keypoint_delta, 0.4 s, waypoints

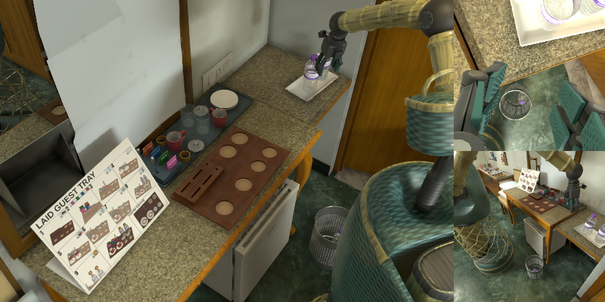R 409 1207 1565, -5 99 15, 95 0 31, 60. Base. Camera 2178, 0 74 68, 100 0 0

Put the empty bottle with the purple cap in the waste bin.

R471504626497498509497498509 B500500500
